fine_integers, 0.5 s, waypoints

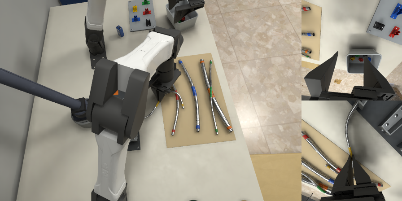R 268 -9 15, -1 -11 -99, -70 71 -7, 5. L 397 296 103, -2 0 -100, 0 100 0, 75. Camera 227 -289 640, 1 41 -91, 97 -21 -8
26808,-868,1492,11624,-28649,1506,505,39724,29619,10326,-29,-31220,72,7500

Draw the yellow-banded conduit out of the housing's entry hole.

30528,-555,3762,10760,-28925,1037,0,39723,29618,10327,-29,-31220,72,7500
